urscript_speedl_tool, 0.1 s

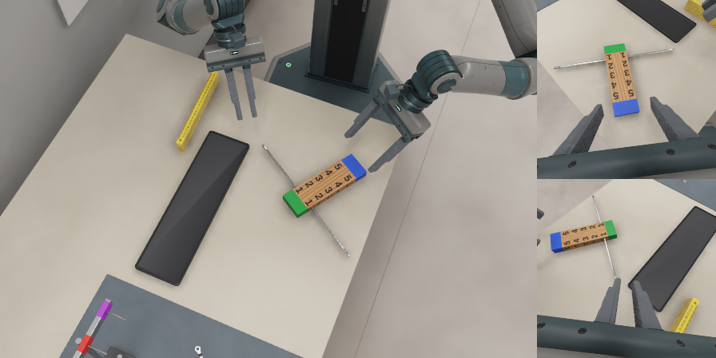R -54 1178 797, 16 83 -53, -98 8 -18, 22. L 213 1206 712, -49 85 -20, -50 -9 86, 88. Camera 1289, 0 88 47, 100 0 0

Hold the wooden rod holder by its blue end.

speedl(in_tool([-0.022, -0.009, 0.061, -0.06, -0.41, -0.03]), a=5) # right
rq_move(211) # right
speedl(in_tool([-0.024, 0.002, 0.053, 0.26, -0.34, -0.02]), a=5) # left
rq_move(79) # left
